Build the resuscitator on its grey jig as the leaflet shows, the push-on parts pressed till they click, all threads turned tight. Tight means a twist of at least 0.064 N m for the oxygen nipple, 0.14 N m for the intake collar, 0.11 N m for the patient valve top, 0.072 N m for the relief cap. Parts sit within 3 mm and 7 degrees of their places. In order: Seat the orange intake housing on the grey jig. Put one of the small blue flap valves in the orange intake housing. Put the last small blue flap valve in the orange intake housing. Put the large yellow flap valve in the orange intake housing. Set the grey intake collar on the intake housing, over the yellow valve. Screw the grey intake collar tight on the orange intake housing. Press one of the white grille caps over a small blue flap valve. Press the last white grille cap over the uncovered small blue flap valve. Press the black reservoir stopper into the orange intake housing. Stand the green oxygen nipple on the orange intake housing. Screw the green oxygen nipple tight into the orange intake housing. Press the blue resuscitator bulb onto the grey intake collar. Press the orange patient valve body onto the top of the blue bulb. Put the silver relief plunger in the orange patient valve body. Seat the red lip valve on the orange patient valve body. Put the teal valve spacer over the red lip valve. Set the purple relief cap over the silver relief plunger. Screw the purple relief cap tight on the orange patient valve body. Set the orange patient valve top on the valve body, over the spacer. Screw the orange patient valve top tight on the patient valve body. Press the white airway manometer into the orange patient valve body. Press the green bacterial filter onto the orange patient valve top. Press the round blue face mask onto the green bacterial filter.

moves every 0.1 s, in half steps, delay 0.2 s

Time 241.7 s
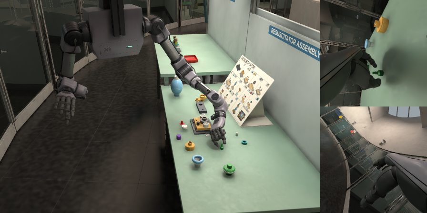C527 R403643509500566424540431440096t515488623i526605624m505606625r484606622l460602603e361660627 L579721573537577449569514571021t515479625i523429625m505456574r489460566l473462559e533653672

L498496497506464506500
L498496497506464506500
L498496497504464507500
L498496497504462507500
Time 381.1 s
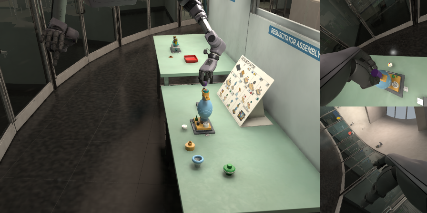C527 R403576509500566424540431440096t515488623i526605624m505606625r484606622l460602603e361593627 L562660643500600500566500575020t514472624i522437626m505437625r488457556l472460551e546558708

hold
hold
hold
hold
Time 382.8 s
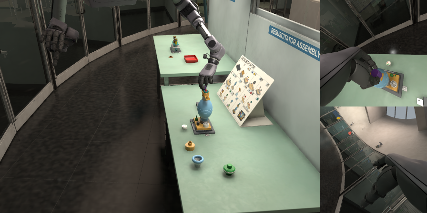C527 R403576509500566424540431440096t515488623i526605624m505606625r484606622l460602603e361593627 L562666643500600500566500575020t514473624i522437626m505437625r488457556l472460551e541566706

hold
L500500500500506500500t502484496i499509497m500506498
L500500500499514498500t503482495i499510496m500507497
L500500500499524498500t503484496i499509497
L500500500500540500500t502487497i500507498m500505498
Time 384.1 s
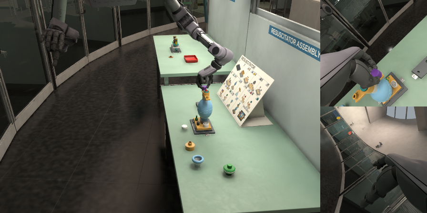C527 R403576509500565424540431440096t515488623i526605624m505606625r484606622l460602603e361593627 L562666643500600499598500478020t515472624i522437625m505437625r488457556l472460551e535582684

L500500500502558499500
L500500500502522499500
L502500499502504499500t501485496i499510497m500507497
Lt501488497i499508498m500505498
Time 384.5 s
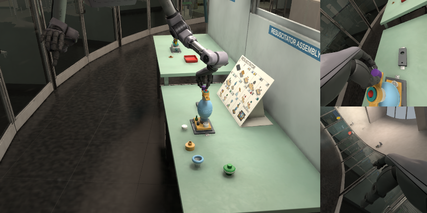C527 R403576509500565424540431440096t515488623i526605624m505606625r484606622l460602603e361593627 L562666643499600499567500425020t515472624i522437625m505437625r488457556l472460551e526589676

Lt501491497i500506498m500504498
Lt500497499i500502499m500501499
Lt500499500i500499500m500500501
L501500502500498500500t500500501m500499500
Lt500501500i500499500
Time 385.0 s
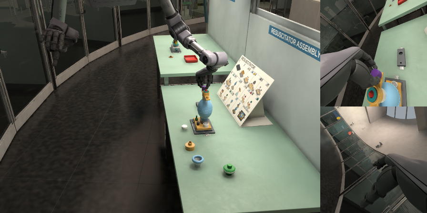C527 R403576509500566424540431440096t515488623i526605624m505606625r484606622l460602603e361593627 L562666643499600500565500424022t515473624i522436625m505437625r488457556l472460551e525590675

L500500500500496500500m500499500
L500498500500494500500t500503499i500497500m500497500
L500496500500488500500t500505500i501494500m500493500r500501503l500501502
L500498500500474500500t500504500r500503506l500501504
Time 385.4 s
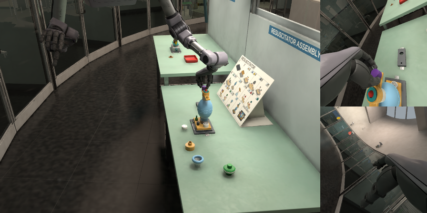C527 R403576509500566424540431440096t515488623i526605624m505606625r484606622l460602603e361593627 L562666643499600500567500426024t515474624i522434625m505435625r488457556l472460551e526590675

L500500500499442498500t500501500i500497500m500497500r500503506l500501505
L499500503500412500500r500502506l500501505
L499498503500398500500r500500505l500501504
L499498498498394501500l500501503
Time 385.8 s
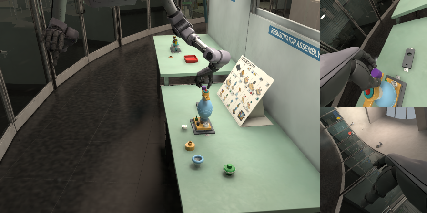C527 R403576509500565424540431440096t515488623i526605624m505606625r484606622l460602603e361593627 L562666643501600500587499451034t515478624i523429625m505429625r489460561l473461555e530587678

L497498499498394501500r500500502l500501502
L500498500498394501500
L499500498497394499500
L499500498497392499500
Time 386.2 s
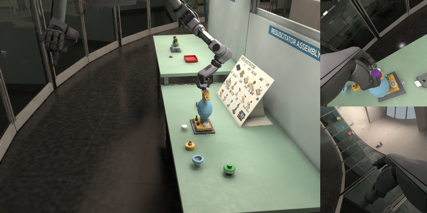C527 R403576509500566425540431440096t515488623i526605624m505606625r484606622l460602603e361593627 L562666643501600501596499527033t515477624i523429625m505429625r489460566l473462559e539576692

L500500500497394499500
L500500500497400499500
L497500499497412499500
L497500499497426499500
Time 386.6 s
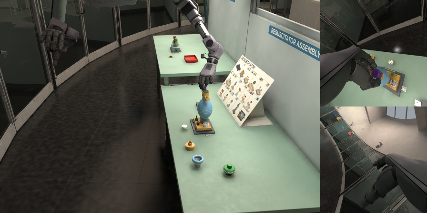C527 R403576509500566425540431440096t515488623i526605624m505606625r484606622l460602603e361593627 L563666643500600501547499588033t515477624i523429625m505429625r489460566l473463559e541564708

L499500498499432498500
L499500498499436498500
L499500498498438497500
L499500498498438497500
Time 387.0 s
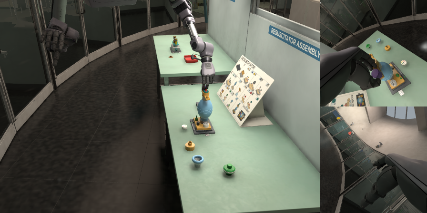C527 R403576509500566424540431440096t515488623i526605624m505606625r484606622l460602603e361593627 L562666643499600501492499600033t515477624i523429625m505429625r489460566l473463559e532563717

L498500497499436498500
L499500498499436498500
L499502498501430497500
L499502498501416497500
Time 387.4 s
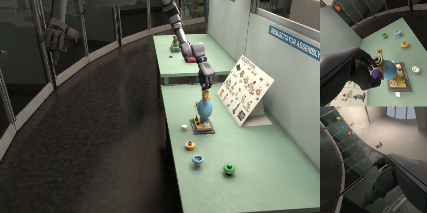C527 R403576509500565424540431440096t515488623i526605624m505606625r484606622l460602603e361593627 L562665642499600501447499585033t515477624i523429625m505429625r489460566l473463559e516570719

L501500497499402498500
L502500499499396498500
L503500501501396497500
L503500501502396499500
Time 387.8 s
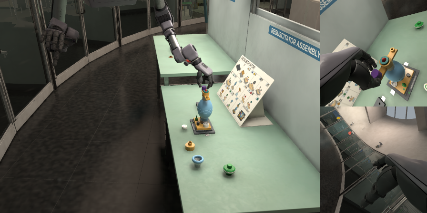C527 R403576509500565424540431440096t515488623i526605624m505606625r484606622l460602603e361593627 L562666642499600500406499535033t515477624i523429625m505429625r489460566l473463559e504578715

L500500500502394499500
L500500500502396499500
L499500498501412502500
L499498498501450502500
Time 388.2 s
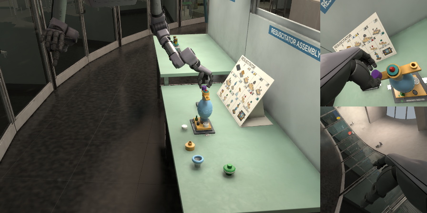C527 R403576509500565424540431440096t515488623i526605624m505606625r484606622l460602603e361593627 L563666642500600499409500458033t515477624i523429625m505429625r489460566l473463559e496589699

L498500501
hold
hold
Lt500498500i500503500m500502500
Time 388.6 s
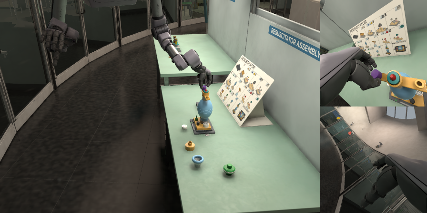C527 R403576509500566424540431440096t515488623i526605624m505606625r484606622l460602603e361593627 L563665643500600500427500432033t515477624i523429625m505429625r489460566l473463559e498593689

Lt500496500i499505500m500504500
Lt500496500i499506500m500504500
L500500500500502500500t500496500i499506500m500504500
L500500500500504500500t500496500i499506500m500504500
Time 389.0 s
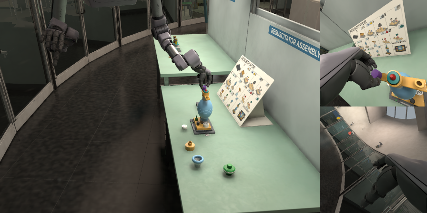C527 R403576509500566424540431440096t515488623i526605624m505606625r484606622l460602603e361593627 L563665643500600500427500432028t515475624i522432626m505432625r489460566l473463559e498593689

L500500500500506500500t500501500i499506500m500504500
L500500500500512500500t500499500i500502499m500500501
L500500500500526500500t501491498i500504498m500502499r500500499l500500499
L500502500500558500500t502483495i499507497m500505497r500500497l500500498
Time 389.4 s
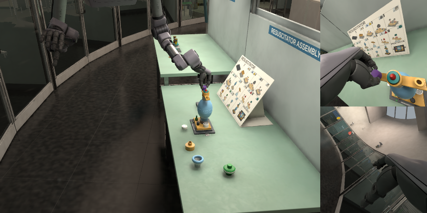C527 R403576509500566424540431440096t515488623i526605624m505606625r484606622l460602603e361593627 L563665642500600500424500435023t515475624i522437626m505436625r489460566l473463559e498593690

L500502500500590500500t502482495i499509498m500507497l500500497
L498500501500602500500t501482495i499510497m500508497r500500497
L500500500500606500500t501481495m500508497r500500497l500500498
L500500500500604500500l500500498
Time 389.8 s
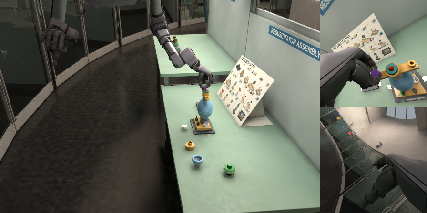C527 R403576509500566424540431440096t515488623i526605624m505606625r484606622l460602603e361593627 L563666642500600501402500480020t515472624i522437626m505436625r489460563l473463557e496589699

L498500501498604501500t502481494r500500497l500500498
L498500501498594501500
L501500502498586501500r500499497l500499498
L500500500498578501500
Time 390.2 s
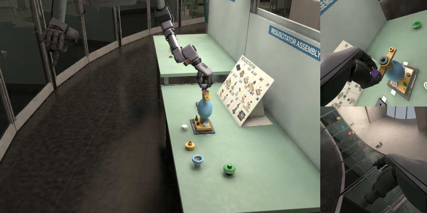C527 R403576509500566425540431440096t515488623i526605624m505606625r484606622l460602603e361593627 L562666642500600501416499554020t515472624i522438625m505436625r489460560l473463554e504578714

L501500502498570501500
L503500501500562500500r500499498l500499498
L503500501500562500500
L501500502500562500500
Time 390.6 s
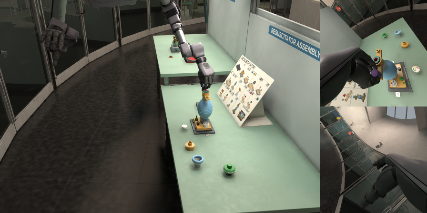C527 R403576509500566424540431440096t515488623i526605624m505606625r484606622l460602603e361593627 L562666642500600500458500591020t515472624i522438625m505436625r488459557l473462553e515571719

L501500502501564502500r500499499l500499499
L502500499501566502500
L502500499501570502500
L502500499499576503500
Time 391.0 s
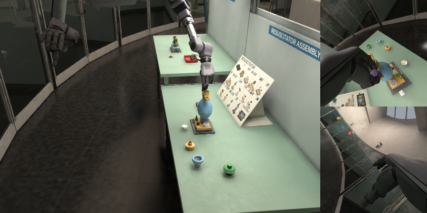C527 R403576509500566424540431440096t515488623i526605624m505606625r484606622l460602603e361593627 L562666643501600501504499600020t516471624i522437625m505436625r488458556l472460551e531563718

L502500499499588503500
L502498499501600502500
L502500499501604502500
L502500499501606502500t500482495
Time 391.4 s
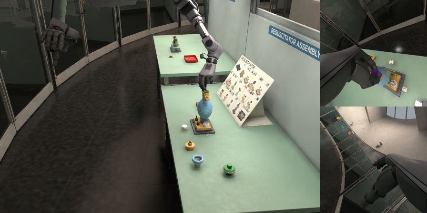C527 R403576509500566424540431440096t515488623i526605624m505606625r484606622l460602603e361593627 L562666643501600500561499579020t516471624i522437625m505436625r488457555l472460551e541563709

L502500499501604502500
L502500499503606501500
L502500499503608501500
L502500499503608501500
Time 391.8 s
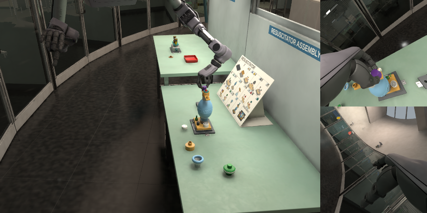C527 R403576509500565424540431440096t515488623i526605624m505606625r484606622l460602603e361593627 L562666643500600499599500512020t515471624i522437625m505436625r488457555l472460551e539575694

L501500497503604501500
L501500497503598501500
L499498498503562501500
L499498498502524499500
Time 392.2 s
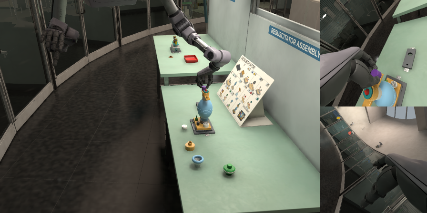C527 R403576509500565424540431440096t515488623i526605624m505606625r484606622l460602603e361593627 L563666643499600499578500438020t514471624i522437625m505436625r488457555l472460551e530586679

hold
hold
Lt502486496i499508498m500506498
L500500500t501495499i500503499m500502499
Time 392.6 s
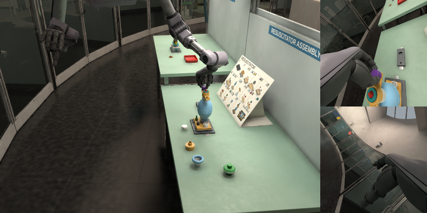C527 R403576509500566424540431440096t515488623i526605624m505606625r484606622l460602603e361593627 L563666643500600500565500424020t514471624i522437625m505436625r488457555l472460551e525590676

L500500500500498500500t500501500i500499500m500499500
hold
L500500500500496500500t500501500i500499500m500499500
L499500498500494500500i500499500
L500500500500488500500t500503500i500497500m500497500
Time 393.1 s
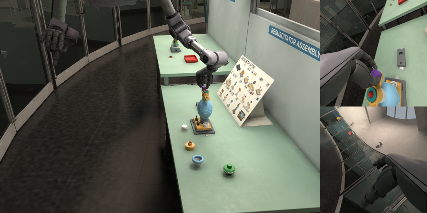C527 R403576509500566424540431440096t515488623i526605624m505606625r484606622l460602603e361593627 L563666643500600500566500425023t514473624i522436626m505434625r488457555l472460551e525589676

L500500500500474500500t500505500i501493500m500495500r500501503l500501502
L498500501500442500500t500504500m500496500r500501505l501502505
L498500501500410500500t501501500i500496500r500500506l501503506
L501500502500396500500r500501506l500501505
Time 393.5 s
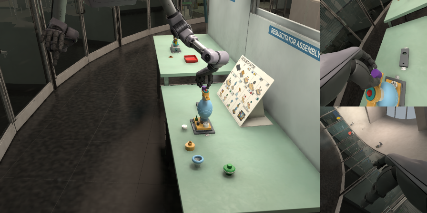C527 R403576509500566424540431440096t515488623i526605624m505606625r484606622l460602603e361593627 L562666643500600500578500437031t514477624i522431626m505430625r488458557l472461552e527588676

L500500500498394501500i500501500r500501505l500500504
L499498498498394501500r500502504
L499498498498394501500l500500502
L500498500498394501500
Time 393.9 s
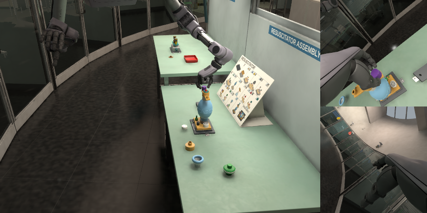C527 R403576509500566425540431440096t515488623i526605624m505606625r484606622l460602603e361593627 L562666643501600501600499509033t515477624i523429626m505429625r489459564l473462558e537579688

L500500500497396499500
L499500498497392499500
L498500501497396499500
L500500500497412499500
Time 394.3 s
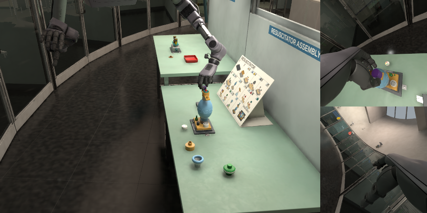C527 R403576509500566425540431440096t515488623i526605624m505606625r484606622l460602603e361593627 L562666643500600501562499578033t515477624i523429626m505429625r489460566l473462559e541567704

L499500498499424498500
L499500498499432498500
L499500498498436497500
L499500498498436497500
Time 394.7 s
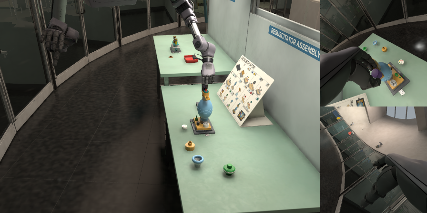C527 R403576509500566424540431440096t515488623i526605624m505606625r484606622l460602603e361593627 L562666643499600502503499600033t515477624i523430626m505429625r489460566l473462559e535562715

L498500497499438498500
L499500498499438498500
L499500498498434497500
L499502498499426498500
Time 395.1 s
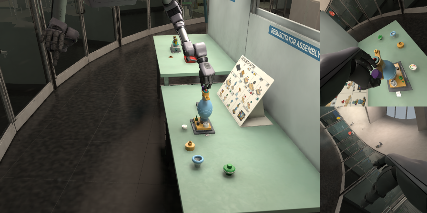C527 R403576509500566424540431440096t515488623i526605624m505606625r484606622l460602603e361593627 L563666642499600501457499590033t515477624i523429626m505429625r489460566l473462559e519569719

L502502499501412497500
L502500499501398497500
L501498497499394498500
L502498499499392498500
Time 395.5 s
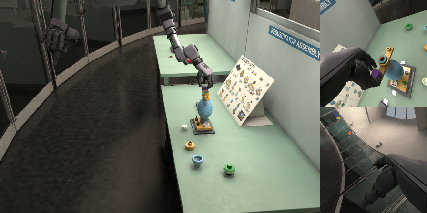C527 R403576509500565424540431440096t515488623i526605624m505606625r484606622l460602603e361593627 L563666643500600500413499549033t515477624i523430626m505429625r489460566l473462559e506576716

L503500501502396499500
L501502502503394501500
L500500500501394502500
L497500499503414501500
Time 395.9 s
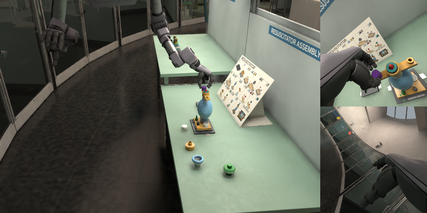C527 R403576509500565424540431440096t515488623i526605624m505606625r484606622l460602603e361593627 L563666642500600499404500471033t515477624i523430626m505429625r489460566l473462559e497588702

L499500498503458501500
hold
hold
L500500500
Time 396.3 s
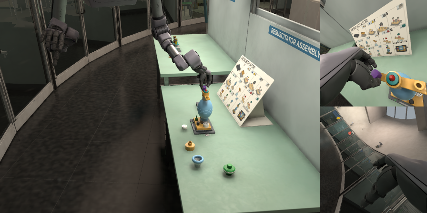C527 R403576509500565424540431440096t515488623i526605624m505606625r484606622l460602603e361593627 L563666642500600500430500429033t515477624i523430626m505429625r489460566l473462559e499594688

Lt500497500i500504500m500503500
Lt500495500i499506500m500505500
Li499506500
Lt500496500i499506500m500505500
L500500500500502500500t500501500i499506500m500505500
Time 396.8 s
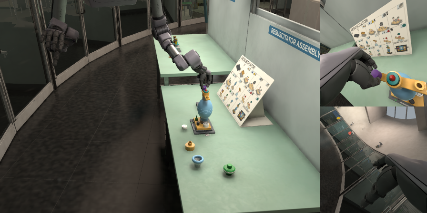C527 R403576509500566424540431440096t515488623i526605624m505606625r484606622l460602603e361593627 L563666642500600500429500429026t515474624i522434626m505433625r489460566l473462559e499594688

L500500500500504500500i500502500m500505500
L500500500500508500500t500493498i500504498m500502499
L500500500500516500500t501483496i500506498m500503498r500499498l500500498
L500500500500538500500t501479494i499508497m500505497r500500497
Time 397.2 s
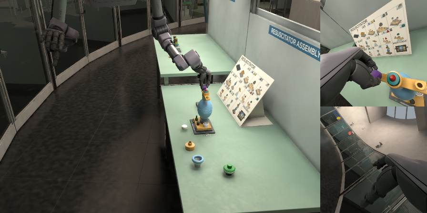C527 R403576509500566424540431440096t515488623i526605624m505606625r484606622l460602603e361593627 L563666643500600500428500431023t515475625i522438626m505437626r489460566l473462559e499594688

L500500500500572500500t502482495i499509497m500506497r500500497l500500497
L500500500500596500500t502481495i499511497m500508497r500500497
L500500500500604500500t502481494r500500497l500500498
L500500500499606498500m500508497l500500498
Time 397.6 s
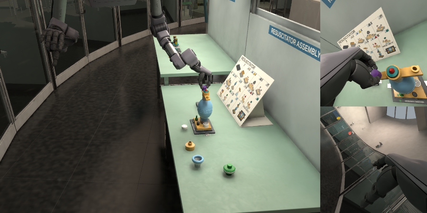C527 R403576509500566424540431440096t515488623i526605624m505606625r484606622l460602603e361593627 L563666642499600501407500464020t515472624i522438625m505436625r489460563l473462557e497591695

L498500501497606499500t502480494i499510496r500499497l500500498
L498500501498602501500
L501500502498592501500r500499497l500499498
L500500500498584501500
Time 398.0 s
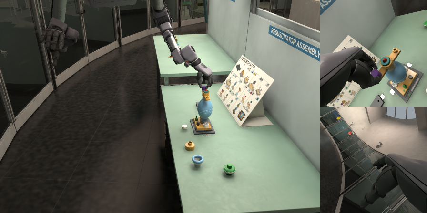C527 R403576509500566425540431440096t515488623i526605624m505606625r484606622l460602603e361593627 L562666642500600501409500542020t515472624i522438625m505437625r488459559l473462554e501581712

L501498502500578500500
L501500502500568500500r500499499l500499498
L503500501500564500500
L503500501500562500500
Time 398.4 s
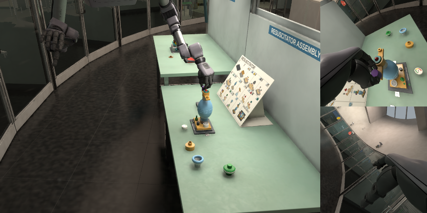C527 R403576509500566424540431440096t515488623i526605624m505606625r484606622l460602603e361593627 L562666642500600501450500586020t515472624i522438625m505437625r488459557l473462553e513572719

L501500502501564502500
L501500502501564502500
L503500501501566502500
L502500499499572503500
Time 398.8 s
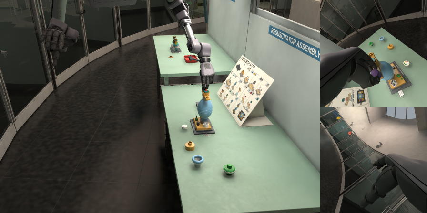C527 R403576509500566424540431440096t515488623i526605624m505606625r484606622l460602603e361593627 L562666643501600501495499600020t515472624i522437625m505437625r488458556l472461551e528565718

L502498499499578503500
L502498499499592503500
L502500499501602502500
L502498499501606502500
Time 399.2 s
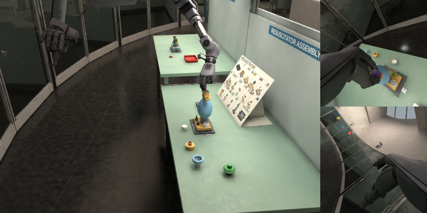C527 R403576509500566424540431440096t515488623i526605624m505606625r484606622l460602603e361593627 L562666643501600500549499587020t515472624i522437625m505437625r488458556l472461551e540562711

L503500501501606502500
L503500501501606502500
L502500499503606501500
L502500499502608499500
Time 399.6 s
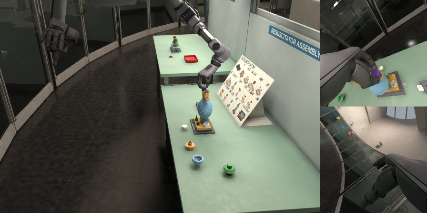C527 R403576509500565424540431440096t515488623i526605624m505606625r484606622l460602603e361593627 L562666643500600499596500526020t515472624i522437625m505436625r488458556l472461551e540573696

L502500499502606499500
L502500499503606501500
L501498497503588501500
L499498498504548500500
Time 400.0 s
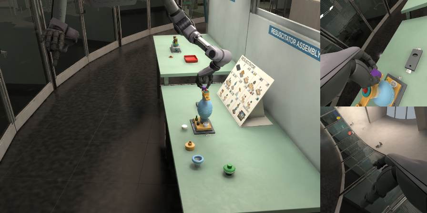C527 R403576509500565424540431440096t515488623i526605624m505606625r484606622l460602603e361593627 L563666643500600498586499448020t515472624i522437625m505436625r488458556l472461551e532585681

hold
L500500500502502499500
L500498500
hold
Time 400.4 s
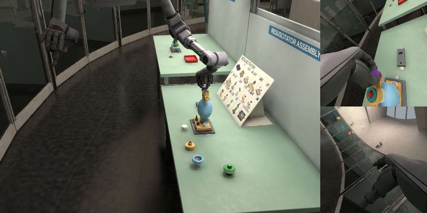C527 R403576509500565424540431440096t515488623i526605624m505606625r484606622l460602603e361593627 L563666643500600500565500424020t515472624i522437625m505436625r488458556l472461551e525590675

Lt501488497i499507498m500505498l500499500
L500500500t500498500i500501500m500501500l500499500
L500500500500498500500t500501500i500499500m500499500l500501500
Ll500501500
L500500500500498500500t500500499i500499500m500499500
L500500500500498500500t500501500i500499500m500499500
